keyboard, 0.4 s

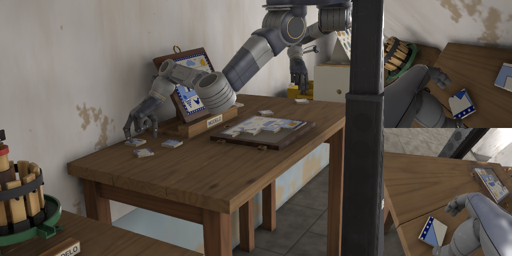R 480 462 2178, 0 100 -1, 1 -1 -100, 69, tips 15 5 125, 24 89 126, 6 89 125, -10 40 66, -21 39 59. L -190 460 1547, 0 100 0, 92 1 40, 68, tips 15 -6 124, 24 -88 126, 6 -88 126, -10 -40 66, -22 -39 59. Base. Camera 522, -1 27 96, 100 5 0

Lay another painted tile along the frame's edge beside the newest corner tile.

R> a1 w1 L> a1 f1 w1 B -1 0 0.0
